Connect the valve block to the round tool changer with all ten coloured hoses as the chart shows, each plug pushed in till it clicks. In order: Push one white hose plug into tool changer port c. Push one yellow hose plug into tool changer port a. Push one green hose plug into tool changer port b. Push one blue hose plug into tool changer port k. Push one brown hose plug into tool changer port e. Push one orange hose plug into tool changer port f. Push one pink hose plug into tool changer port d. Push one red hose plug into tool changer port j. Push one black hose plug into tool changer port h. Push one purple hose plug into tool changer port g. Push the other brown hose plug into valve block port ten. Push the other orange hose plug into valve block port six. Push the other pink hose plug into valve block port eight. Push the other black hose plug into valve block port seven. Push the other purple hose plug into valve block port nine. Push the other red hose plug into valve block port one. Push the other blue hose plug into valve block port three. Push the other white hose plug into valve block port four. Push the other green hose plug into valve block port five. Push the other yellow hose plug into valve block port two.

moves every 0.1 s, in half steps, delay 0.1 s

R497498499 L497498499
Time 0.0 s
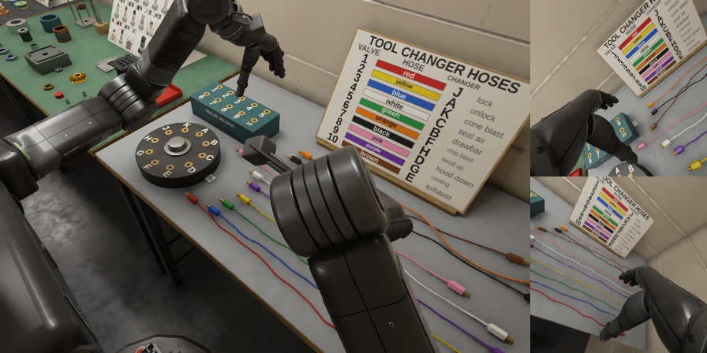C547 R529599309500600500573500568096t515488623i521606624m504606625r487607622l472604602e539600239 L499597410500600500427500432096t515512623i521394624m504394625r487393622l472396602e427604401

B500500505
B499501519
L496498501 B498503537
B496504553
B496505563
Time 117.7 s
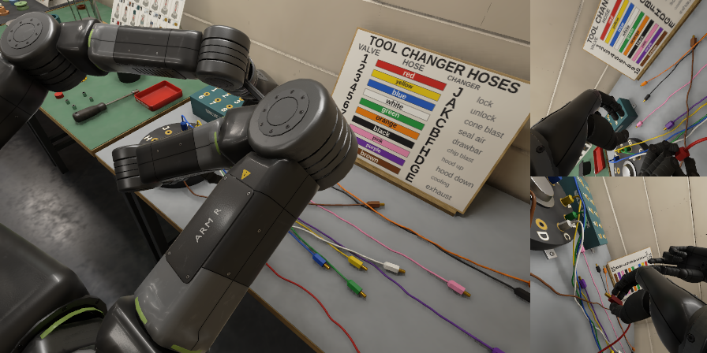C547 R488627370567574507525470592013t516533624i523561625m506560625r490542559l478541554e511557316 L495606389475594524430500428026t515474624i524433625m506433625r490460566l479461559e412565378

R520484503495478465500
R513488510496478467500
R506494515494478468500e490496506
R500498522496476467500e486500514
R495500526496476467500e481502518
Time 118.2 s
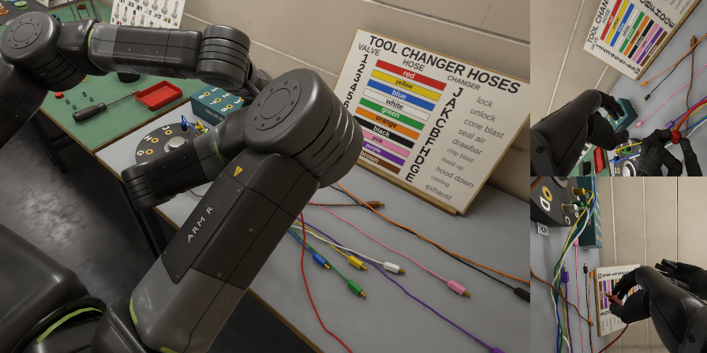C547 R492625373582554518498471596013t516533624i523561625m506560625r490542559l478541554e509555317 L495606389475594524430500428026t515474624i524433625m506433625r490460566l479461559e412565378

R491500527495478465500e483506522
R491502527495478465500e494520522
R491502527496478467500e505526517
R494504528496478467500e508526514
R494504528496478467500e509524512
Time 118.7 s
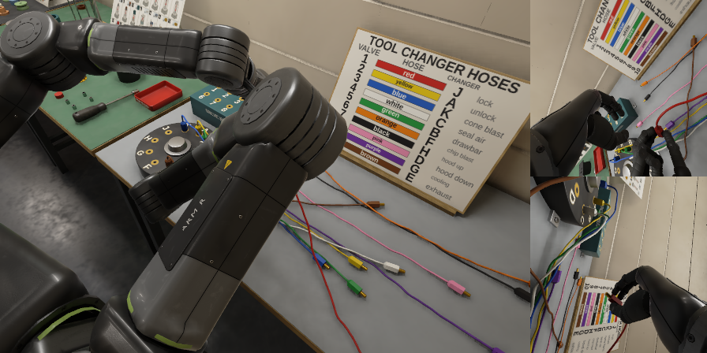C547 R491624380589532531475478594012t516533624i523561625m506560625r490542559l478541554e507559321 L495606389475594524430500428026t515474624i524433625m506433625r490460566l479461559e412565378

R494502528496476467500e511522506
R493502526496476467500e514520503
R495502526496478467500e516522502 L497498499
R497502525494480470500e517524500
R496500521497482475500t500503500i500498500l501500499e520522496
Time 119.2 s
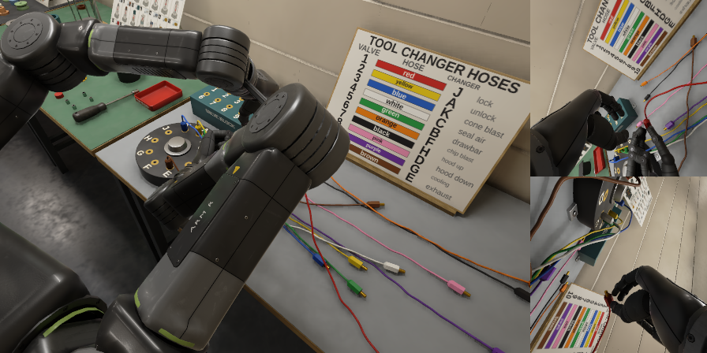C547 R490625388587507549452494587003t516540622i523558624m506556624r490542559l478541554e510564323 L495605389475594524430500428026t515474624i524433625m506433625r490460566l479461559e412565378

R497502514497486482500t500503500i500498500m500499500r500500499e517520495
R497500508497492488500t499498502i501499501m500498501r500498507l501498506e515512494
R498498505500496494500t499499502i501498501
Rt499500501i501497500m500497501
Rt500504500i500495500m500496500
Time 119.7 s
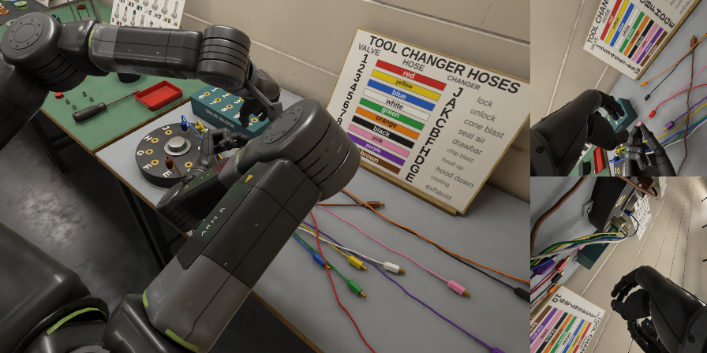C547 R490625391584500554446500584001t515539624i524556625m506554625r490540565l479539559e513567322 L495606389475594524430500428026t515474624i524433625m506433625r490460566l479461559e412565378

Ri500495500m500496500
Rt500503499i499499499m500499499
R497498499t501508497i499497498m500497498r500501498l500501498 L497498499
Rt501510497i499496499m500496498r500500498l500500498
R498498501501502502500t501505498i500499500m500499499r500500498 L492498507
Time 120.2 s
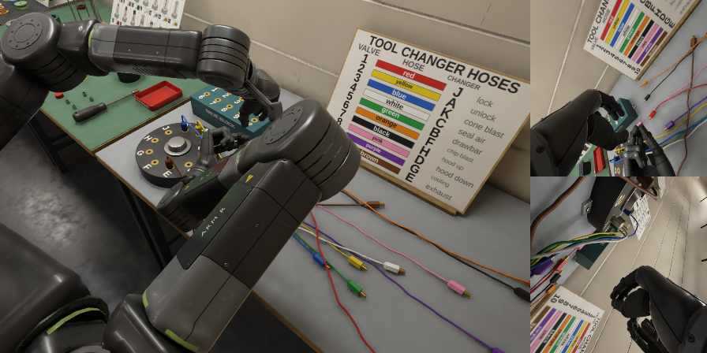C547 R490625391584500554446500584000t515544624i524552625m506552625r490541564l479539558e513567322 L495606389475594524430500428026t515474624i524433625m506433625r490460566l479461559e412565378

R501498504502504506500t500494500i500506500m500507500r500500501l500500501e516516496 L487498516500502500500
R507500508503508512500t500485501i501512501m500512501r500500502e524536495 L474498538500504500500
R514502514505514517500t500484501i501511501m500513501e534548493 L463498558500508500500
R518504519507518523500i500509500l500500501 L452498579500510500500
R522506522507522527500e522554500 L441502590500512500500
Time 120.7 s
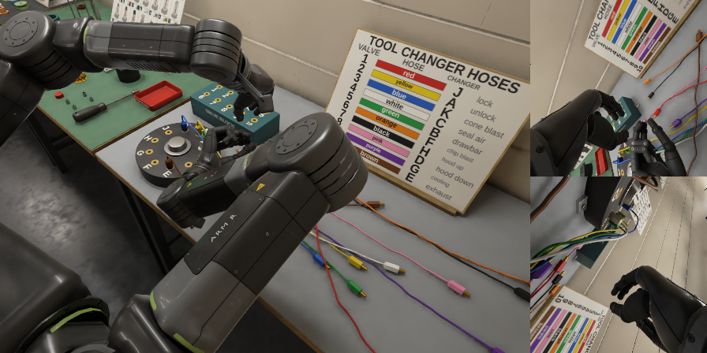C547 R493626393587507549452493587019t515530624i525563626m507564625r490540565l479539559e518575321 L490606398476594525428500431026t515474624i524433625m506433625r490460566l479461559e404567385

R523502521508524531500e515544500 L438498598499512498500
R525504520508524531500e513532499 L436500599499512498500
R526504522508522531500 L439500600500512500500
R526506522508524531500 L440502597500512500500
R528508521508524531500 L446500591500512500500
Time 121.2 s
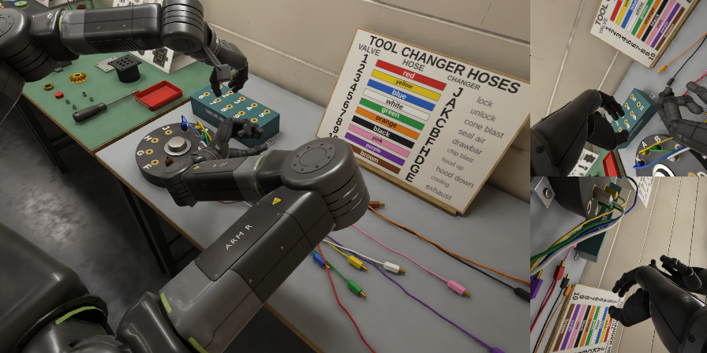C547 R500628398591530530477476594024t516527624i524567625m506566625r490540566l479539559e521583321 L474606425479594527421500439026t515474624i524433625m506433625r490460566l479461559e387571394

R528504521508524531500 L451498578502510499500
R528504521508524531500 L465498557502508499500
R527504519508522531500 L477498535
R529504519508522531500 L489498515500502500500
R532504520508524531500e500514504
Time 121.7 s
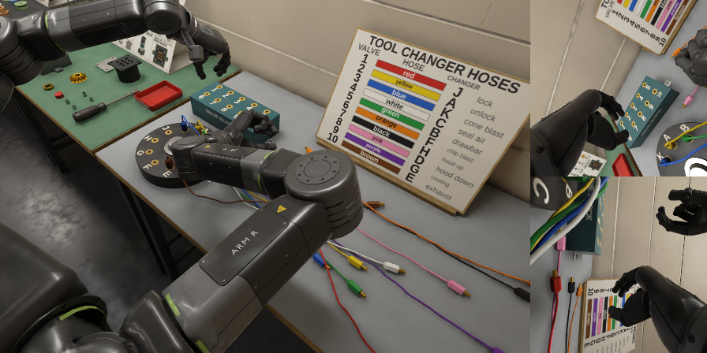C547 R506631403585550516501468595024t516527624i524567625m506566625r490540566l479539559e521589322 L467607438481594528417500444026t515474624i524433625m506433625r490460566l479461559e379574397

R530504522508524531500e498512505 Le500496496
R528504521508524531500e498512505
R530502520510524530500
R529504519510524530500
R532506520508522531500 L499498498
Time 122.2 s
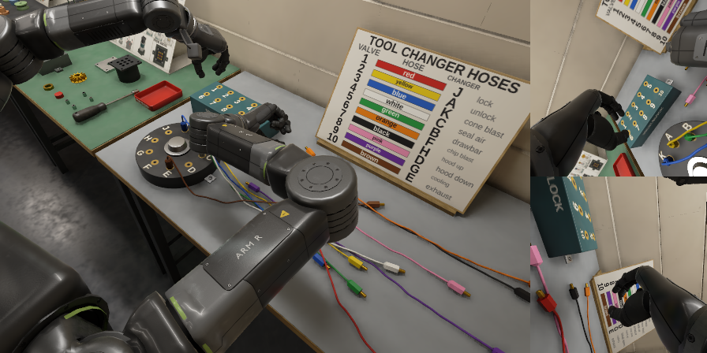C547 R513633408571571504530465589024t516527624i524567625m506566625r490540566l479539559e521592323 L467607438481594528417500444026t515474624i524433625m506433625r490460566l479461559e379574397

R532506520508522531500
R533506519508524531500
R532506520508524531500
R532506520508524531500
R531506518508524531500
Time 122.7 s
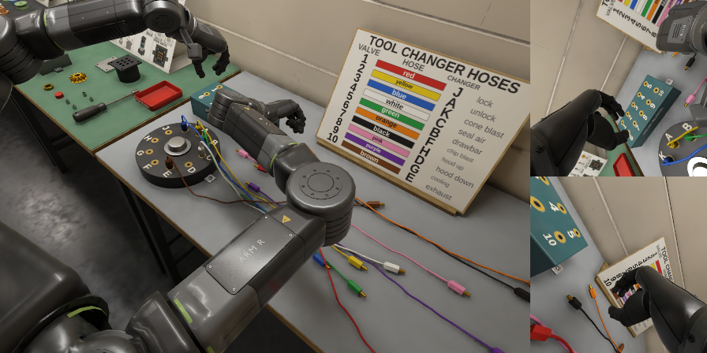C547 R521636413549587497555471578024t516527624i524567625m506566625r490540566l479539559e520596324 L467607438481594528417500444026t515474624i524433625m506433625r490460566l479461559e379574397

R531506518510524530500
R533506517508524531500
R533506517508524531500e487504512
R531506518508524531500
R531508518510524530500
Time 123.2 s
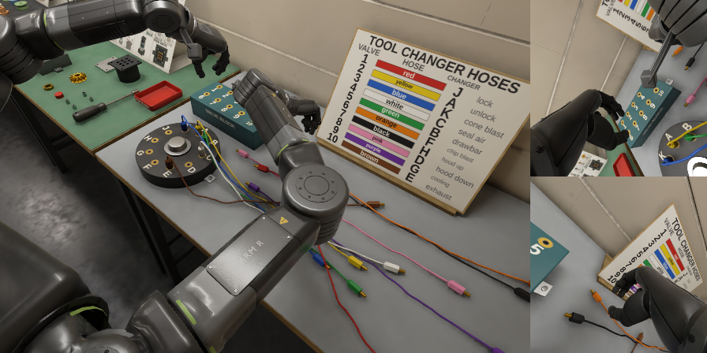C547 R528639417523597495576485563024t516527624i524567625m506566625r490540566l479539559e517598327 L467607438481594528417500444026t515474624i524433625m506433625r490460566l479461559e379574397

R531508518510522530500
R527518515509520527500
R522530511506516521500
R512536504503510512500
R504530500
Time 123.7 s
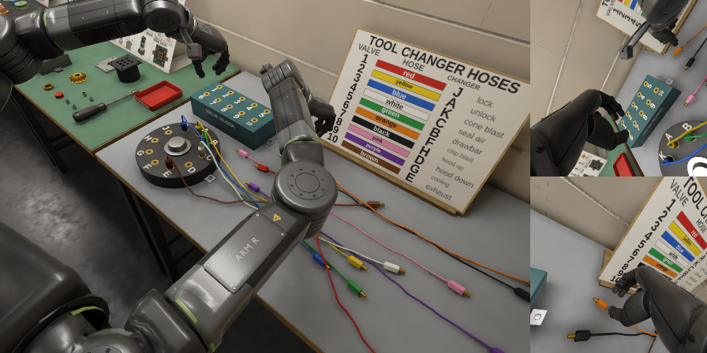C547 R533644422501600500587500548024t516527624i524567625m506566625r490540566l479539559e514602330 L467607438481594528417500444026t515474624i524433625m506433625r490460566l479461559e379574397

R499516498
hold
hold
hold
R499508498
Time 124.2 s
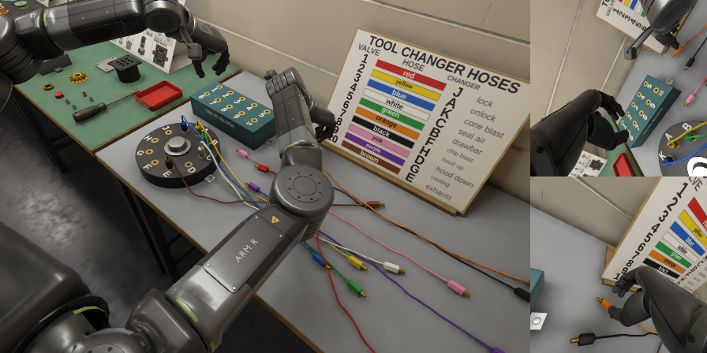C547 R534648422500600500588500548024t516527624i524567625m506566625r490540566l479539559e513603330 L467607438481594528417500444026t515474624i524433625m506433625r490460566l479461559e379574397

R499518498502502499500
R499532496502506499500
R499540496500508500500
R497538497500506500500
R497530499
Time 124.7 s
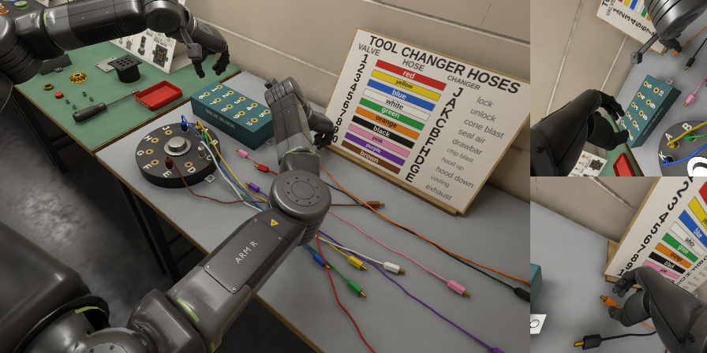C547 R534655422500600500590500544024t516527624i524567625m506566625r490540566l479539559e512607331 L467607438481594528417500444026t515474624i524433625m506433625r490460566l479461559e379574397

R497522499
R499518498
hold
hold
hold
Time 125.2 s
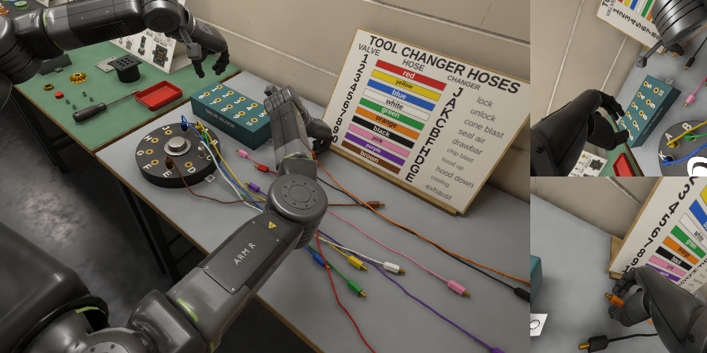C547 R533659422500600501590500544024t515527624i524567625m506566625r490540566l479539559e512609331 L466607438481594528417500444026t515474624i524433625m506433625r490460566l479461559e379574397

Rt499503500i500497500m500497500
Rt500505500i500495500m500495500
Rm500495500
Rt500506500i500495500m500495500
Rt500506500i500495500m500495500 L499498498
Rt500507500i500495500m500494500
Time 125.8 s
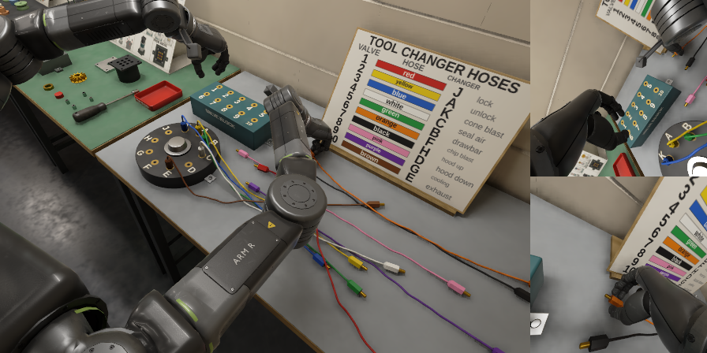C547 R533658422500600501590500544017t515529625i524561625m506560626r490540566l479539559e512609331 L466607438481594528417500444026t515474624i524433625m506433625r490460566l479461559e379574397

Rt500503499i500495500m500499500
Rt501509497i499498499m500498498
Rt501516495i499496498m499495497r500500498l500500498
R500506496t502522493i498494497m499492496r500500497l501500497
Ri498492497
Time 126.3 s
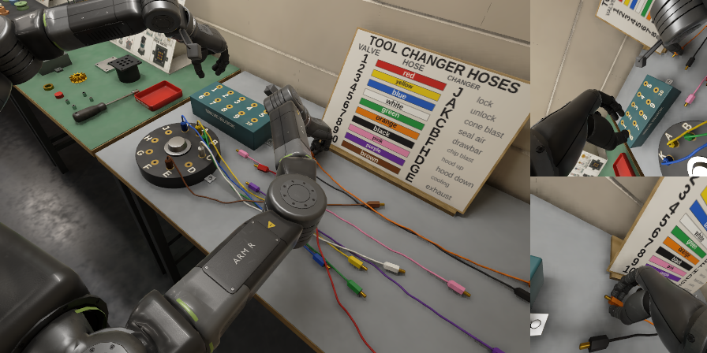C547 R533659422500600501590500544013t515530625i524558625m506558625r490540565l478539558e512609331 L466607438481594528417500444026t515474624i524433625m506433625r490460566l479461559e379574397

Rm500492496r500500497l501501497
Rr500500497
Rl500500498
Rr500500497l500500498
hold
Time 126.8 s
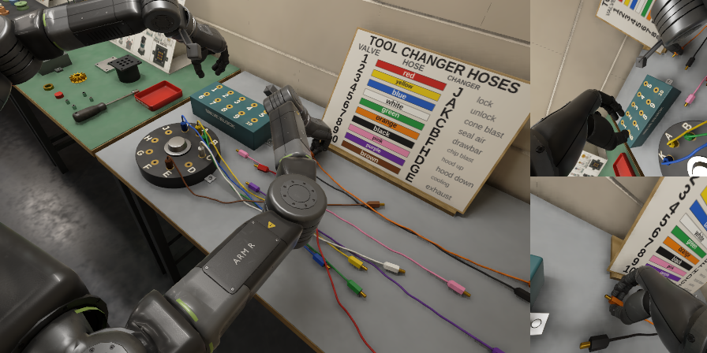C547 R533659422500600501590500544012t515531625i523558625m507558625r491540560l479540554e512609331 L466607438481594528417500444026t515474624i524433625m506433625r490460566l479461559e379574397

R502500495t502517495i499493498m499493497r500501497l500501498 L496498501
R502490495t502516496i499494498l500501498 L488496509
R503472497t501515496m499494498e501480502 L475494523
R499450498t501513496i499494498r499501499l500501499 L457492539
R492438497498496494500l500501499 L439488552
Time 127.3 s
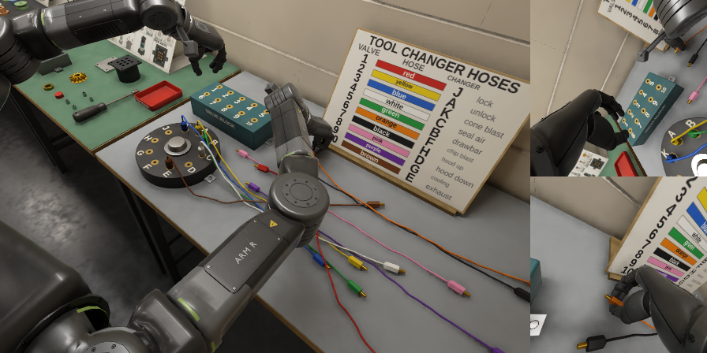C547 R534653422500600500590500544012t515531625i523558625m506558625r490541557l478541551e513606331 L461606444481594528417500444026t515474624i524433625m506433625r490460566l479461559e376574398

R483442494494490485500t501512497i499495498m500494498r499501499 L423488567
R475454493490484476500r500502499 L418486576
R472470490488480470500 L415488579e458510504
R472480490487478468500t501512497 L416488576e464504501
R474484489487478468500 L416486576
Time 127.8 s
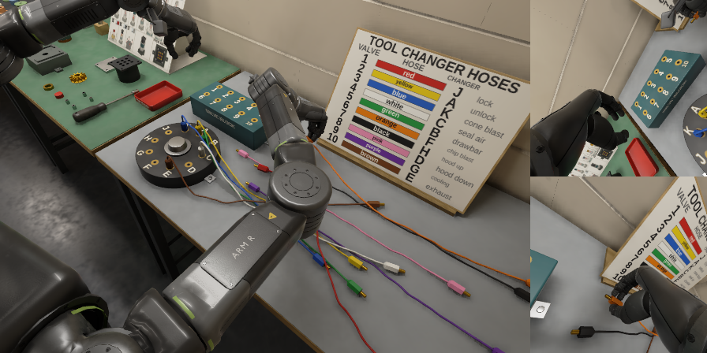C547 R528644420523597493580485558013t515531625i523559625m506558626r490543556l478542551e513601330 L441603463481594528417500444026t515474624i524433625m506433625r490460566l479461559e365576399

R474484489488478470500 L444484555
R472482490488476470500e498484501 L491484516
R471484488487476468500i500495499e498482501 L543488474
R473484487487478468500 L575492444
R475488486488478470500 L588496428
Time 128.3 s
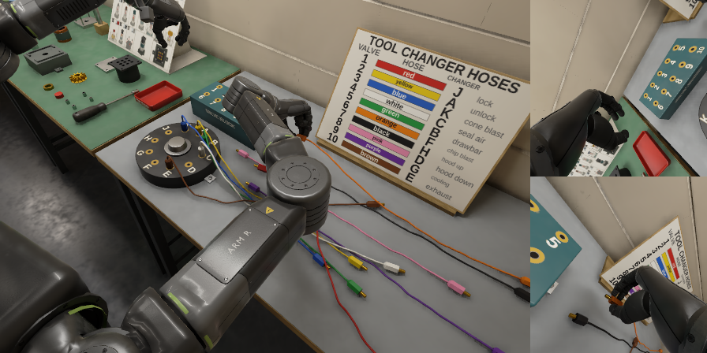C547 R523641418546588490564474572013t515531625i524559626m506558626r490543556l478542551e514598330 L443601464481594528417500444026t515474624i524433625m506433625r490460566l479461559e367576399

R474484489488478470500 L590496423
R473486487488478470500 L590496423e556486489
R471484488487478468500 L590498423e563482486
R473486487487478468500 L588498424
R473486487487478468500 L588498424
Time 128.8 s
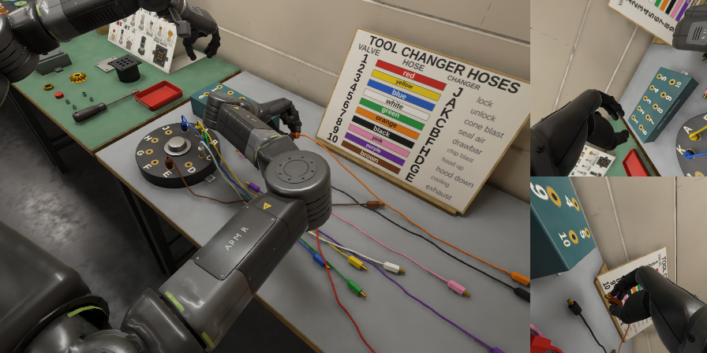C547 R517637416571570494538468587013t515531625i524558626m507558626r490543556l478542551e513594330 L467601444481594529417500444026t515474624i524433625m506433625r490460566l479461559e381572396

R473488487488478470500 L589498426
R473484487487478468500 L591498425
R473486487487478468500 L590498423e581494466
R473486487487478468500 L588498424e580488457
R473486487488476470500 L585500423
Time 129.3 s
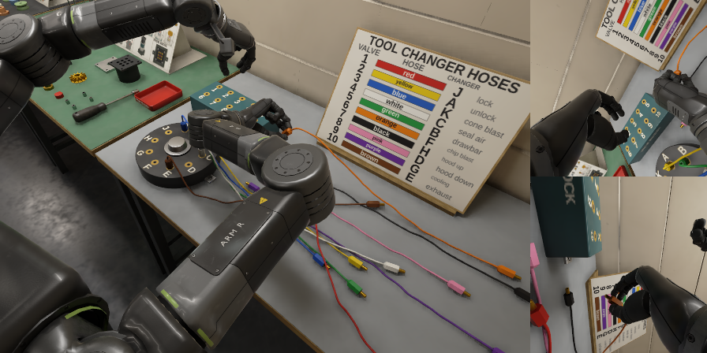C547 R512633413586550501516471594013t515531625i524558626m507558626r490543556l478542551e513591330 L487601428481594528417500444026t515474624i524433625m506433625r490460566l479461559e399570389

R473486487488476470500e497478499 L582504420
R475486486487478468500e494474500 L567510419
R476486488487478468500 L547518423
R474486489487478468500 L527518438
R473488487487478468500 L515516455
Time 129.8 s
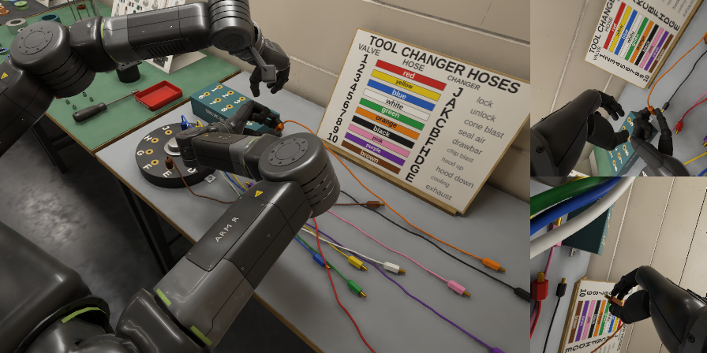C547 R506629411595525517487482597013t515531625i524558626m507558626r490543556l478542551e513585329 L503605408481594529417500444026t515474624i524433625m506433625r490460566l479461559e413570380

R473486487487478468500 L507508474
R475486486487478468500
R478486487489480472500e509490490
R480488488490482474500e510500492
R486492491492486480500
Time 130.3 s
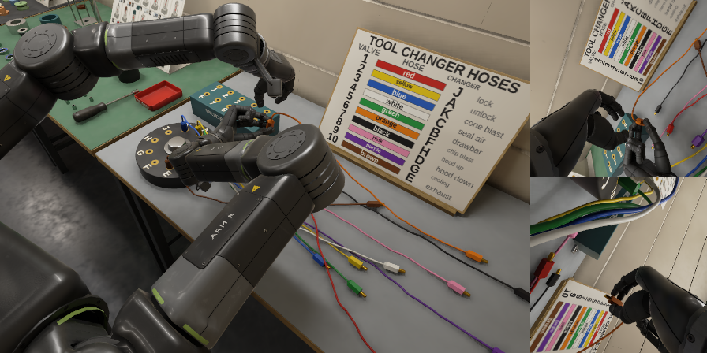C547 R501626409595506531469495595013t515531625i524558626m506558626r490543556l478542551e513582328 L503605406481594529417500444026t515474624i524433625m506433625r490460566l479461559e414570379

R489494494494490485500 L497498499
R492492497497494493500t500511497i499495498
hold
hold
hold
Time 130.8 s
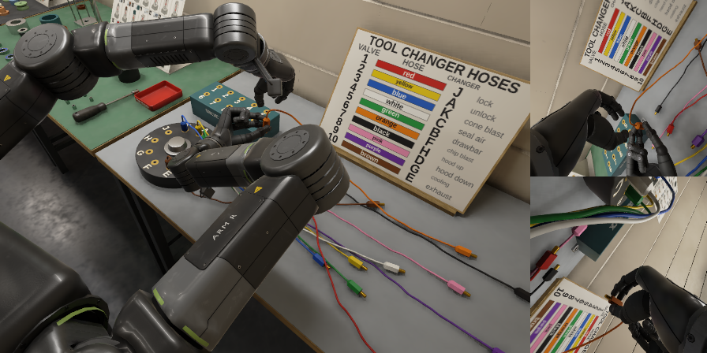C547 R500625408593500536464500593013t515531625i524558625m506558626r490543556l478542551e514580327 L503606406481594528417500444026t515474624i524433625m506433625r490460566l479461559e414570379

hold
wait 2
R496498500 L495498498
hold
L496496500
hold
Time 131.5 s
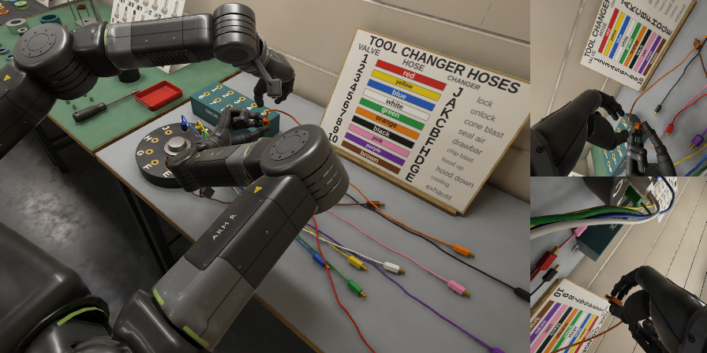C547 R499625408593500536464500593013t515531625i524558625m506558626r490543556l478542551e514581327 L503606406481594528417500444026t515474624i524433625m506433625r490460566l479461559e413570380

hold
L499508498
L499518498
L498534501
L499542503
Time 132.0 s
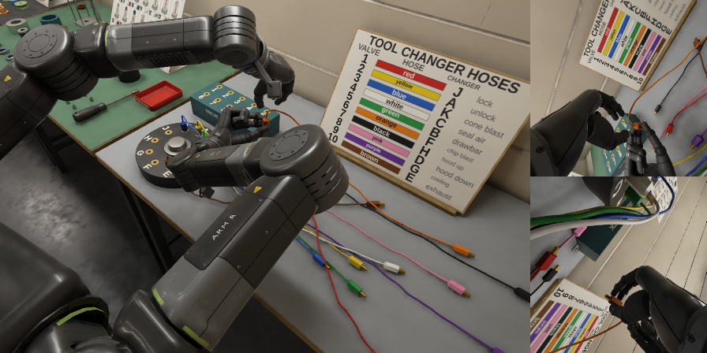C547 R500625408593500536464500593013t515531625i524558625m506558626r490543556l478542551e514581327 L503609406481594529417500444026t515474624i524433625m506433625r490460566l479461559e413572380

L498544505500502500500
L496534506
L491530506
L491528504i500500501
L491524506e496526512
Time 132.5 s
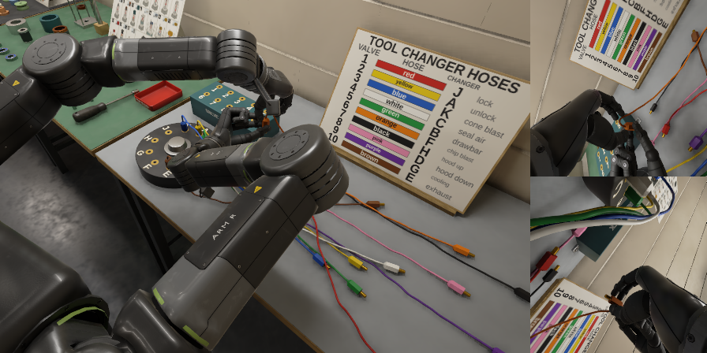C547 R499625408593500536464500593013t515531625i524558625m507558626r490543556l478542551e514581327 L503618407481594529417500445026t515474624i524432625m506433625r490460566l479461559e412576383

L494518507
L495512504
hold
hold
Lt500497500i500505499m500502500
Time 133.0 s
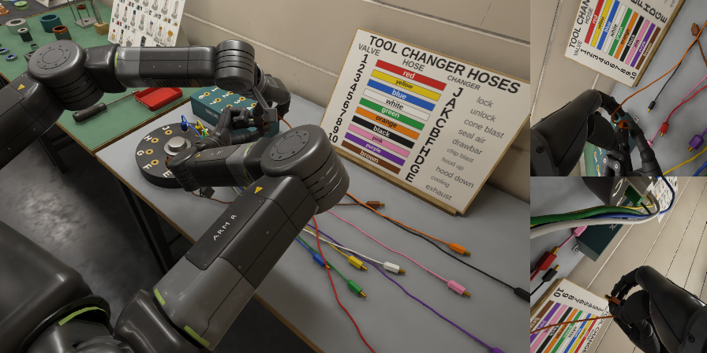C547 R500625408593500536464500593013t515531625i524558625m507558626r490543556l478542551e514581327 L502621409481594529417500445026t515474624i524433626m506433625r490460566l479461559e412579385

Lt500495500i500507499m500505500
hold
Lt500496500i500505500m500505500
Lt500496500i500504500m500505500
Lt500501500i500504500m500505500
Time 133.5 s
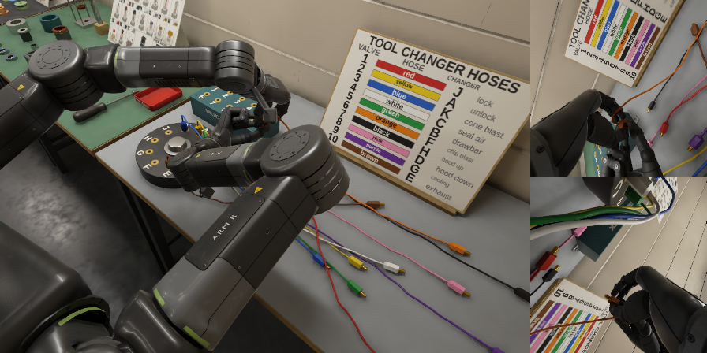C547 R500625408593500536464500593013t515531625i524558625m507558626r490543556l478542551e514581327 L502621409481594529417500445014t515469625i524441625m506439625r490460566l479461559e412579385

Lt500501500i500505500m501500500
Lt500496499i500501500m500502499
Lt501488497i499503498m500505498r500500498l500500499
Lt501482495i498506497m499508497r500500497l500500497
Ll501500497
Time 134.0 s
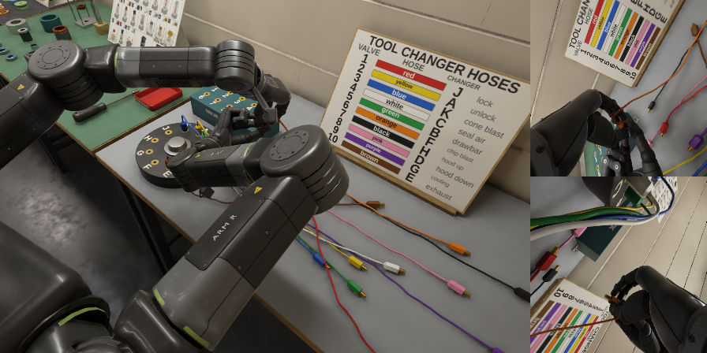C547 R499625408593500536464500593012t514531625i524558625m506558626r490543556l478542551e514581327 L502621409481594529417500445010t515467624i524442625m507441625r490460565l479461559e412579385

Rt501508498i499496499m500496498 Lr500500497
Ri499497499r500499501l500500501 Lt503486495i498509497m500506497r500500497l501499498
Lt503485495l500500498
Rr500499502l501499502 Li498510497m500507497r500500497l500500498
Ll500500498
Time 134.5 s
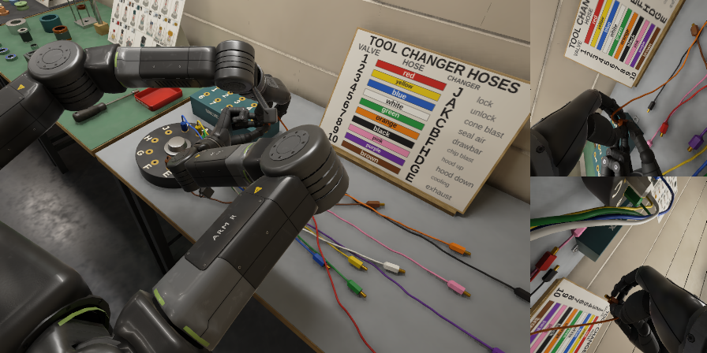C547 R499625408593500536464500593010t514533625i523558625m507556625r490542557l478542552e514581327 L502621409481594529417500445007t514464624i524441626m507443625r490460561l479460555e412579385

Rt501503499i500498499m500499499l500500501 Lm499507497r500499497l500499498
Rt499500500i500499500m500500501r500500499l499501499
Rt500499500i500501500m500501500
Rt500498500i500502500m500502500 Lt502484495r500499499l500499499
Rt500498500i500503500m500503500
Rt500497500i500503500m500504500
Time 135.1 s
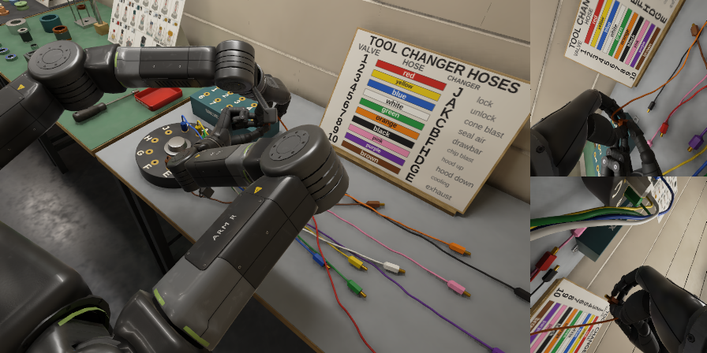C547 R499625408593500536464500593013t514531625i524559625m507557624r490542557l477542552e514581327 L502621409481594529417500445007t514464624i524441626m506443625r490459557l478459552e412579385

Rt500493500i500510500m500512501r500500502l501498502 Li499511496m500508497r500499499l500500499
Rt501494500i500508500m500514501r500499504l501499503
Rt501496500m500515501l501498505
Rm500506500r500497504
Rm500499500r500498504l500500503 Lt503486495i497510497m499506497r499499499
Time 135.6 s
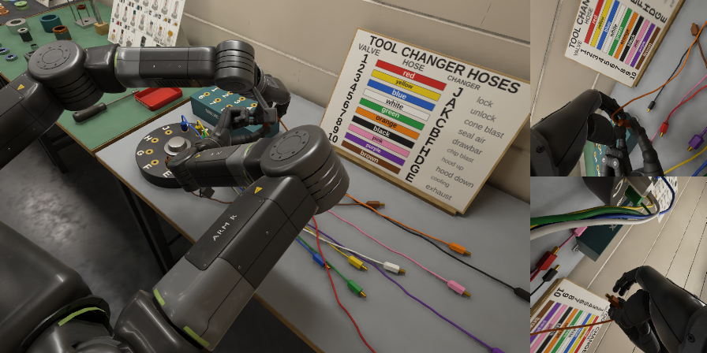C547 R500625408593500535465500593032t515524625i524569625m507573625r490541561l478540556e514581327 L502621409481594529417500445006t513464624i525442625m507443625r490458556l478459551e412579385

Rm500496500l500500502 Lt503489497i498508498m499505498
hold
Rt500501500r500501501l501500501 Lt503488496
Rr500501501l501500501 Li498509497m500505498
Rr500501501
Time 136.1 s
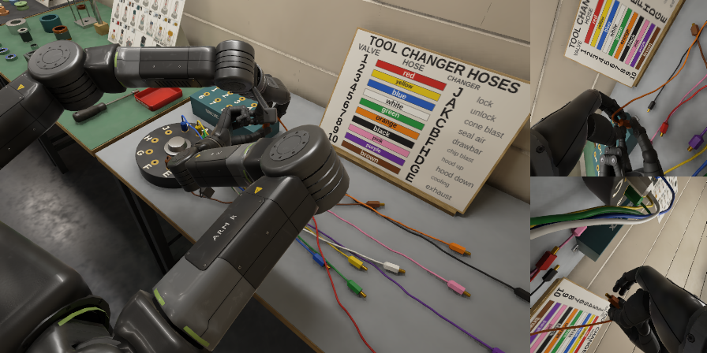C547 R500625408593500535465500593030t515524625i524569625m507570625r490540565l479540559e514581327 L502621409481594529417500445007t514464624i525442626m506444625r489457556l478459551e412579385

Rr500501501
hold
R492498497 L497492499
R482500492 L497482499
R466502485 L497470499
R451502481e494534513 L494462502
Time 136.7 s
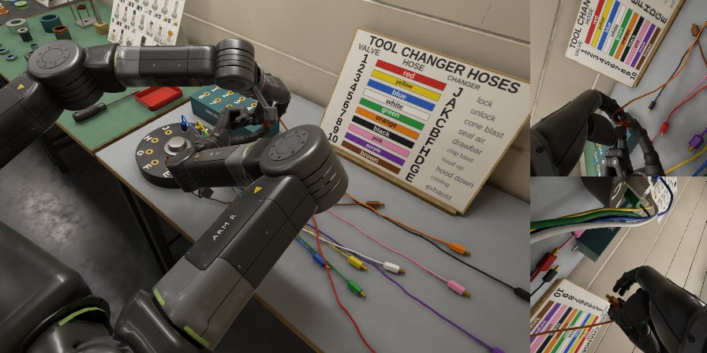C547 R498625408593500536464500593030t515524625i524569625m507570625r490540566l479540559e513581328 L502619409481594529417500445007t514465624i525442626m506444625r489457556l478459551e412578384

R452500476502502506500e500544511 L486462514500504500500
R467500472506506515500 L474472532500508500500
R489496472507512523500 L459486555498516501500
R505490474508516531500 L444492576498520501500
R516488474510518535500t500501499 L428498585499524498500
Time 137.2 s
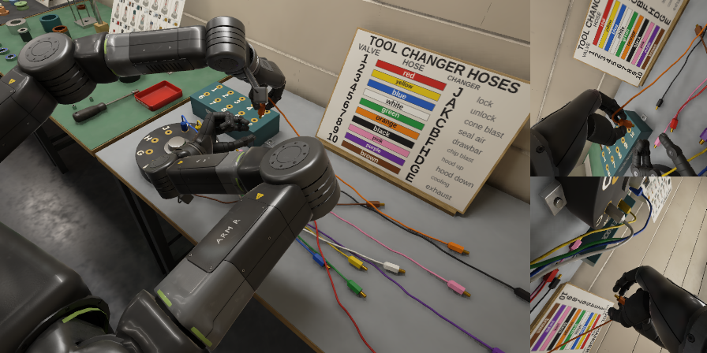C547 R491626401595513530471491595030t515524625i524569625m507570625r490541566l479540559e514588329 L495613419483594530412499452007t514465624i525442626m506444625r489457556l478459551e404578389

R519488473510516537500t500506499i500498500m500498500 L416502576499528498500
R519488471510516537500t500502500 L405506553500528500500e393518545
R519486473510518537500t500502500i500499500m500499500 L394508521498526501500
R521488472510518537500t501508498i499496499m500496499r500500498l500500499 L390512484498522501500
R523490471510518537500t500501500i500499500m499500500r499500500l500500501 L392516457498518501500t502486495m500506497
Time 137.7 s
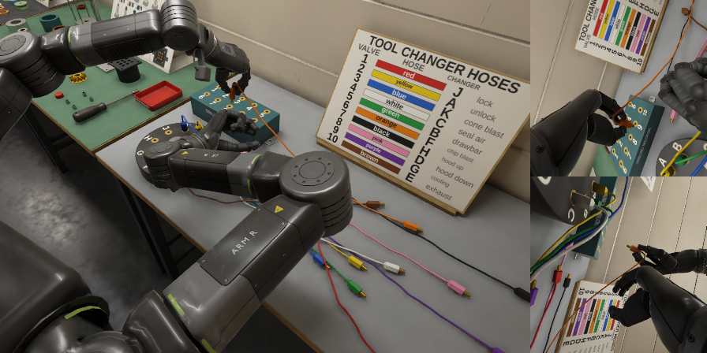C547 R495624395591537520488478597025t515528624i524567625m507568625r490541566l479540559e521592323 L475615430490594532404499471007t514465624i525442626m506444625r489457556l478459551e377582400

R523488471510516537500t500505499i500497500m500498500r500500499l500500499e526508473 L399518441499514503500t503484495i497510497m500507497
R522488474510516537500t499495501i501501501m500500501r500500501l500499501e524506473 L403518435499514503500t503482494i497511496
R518490480510518537500 L403518435498514501500e396508494
R513496488509518538500l500500501 L401518436498514501500m499507497
R504498505509516538500 L404518437498512501500
